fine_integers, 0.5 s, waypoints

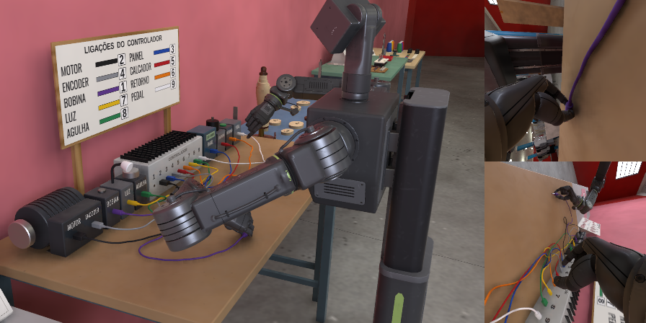R 450 -368 170, 58 5 -81, -9 100 0, 14, tips 12 21 104, 13 58 105, 6 36 62, -8 34 55, -18 33 50. L 308 18 11, -7 -71 -70, 100 -8 -2, 1, tips 12 -29 104, 13 -50 106, 6 -37 56, -9 -34 50, -18 -33 45. Base. Camera -153 1185 652, 36 -87 -33, -92 -38 2
45048,-36848,16959,-1155,25206,342,1373,1248,2067,10438,1271,5769,10538,572,3631,6173,-829,3356,5548,-1810,3299,5005,30793,1781,1089,18335,17098,-7808,146,1221,-2947,10421,1331,-5048,10563,579,-3658,5601,-851,-3397,5031,-1795,-3349,4513,0,0,0

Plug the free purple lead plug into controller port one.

45035,-36867,16959,-1157,25204,332,1416,1263,2072,10440,1245,5694,10534,569,3638,6189,-833,3349,5548,-1758,3322,4949,31083,685,3045,17105,18063,-7234,0,1318,-3624,10228,1397,-4358,10373,583,-3764,5299,-849,-3497,4801,-1790,-3441,4346,-6,8,4
